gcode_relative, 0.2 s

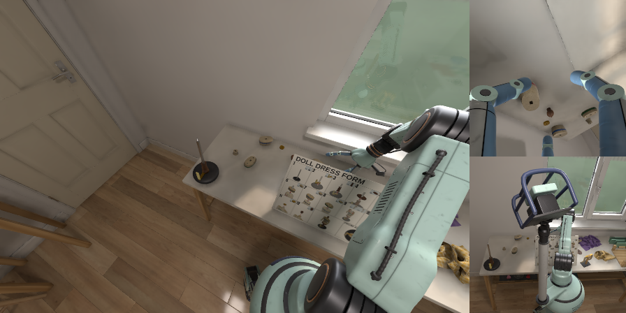R 418 -360 129, 4 36 -93, 5 93 36, 101, tips 0 -34 146, 41 20 150, -83 48 140. Base. Camera 45 203 790, 61 -6 -79, -10 -99 0

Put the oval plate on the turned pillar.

G91 G1 X-25.5 Y-40.6 Z-5.6 A-0.7 B0.2 C0.9 S101.2
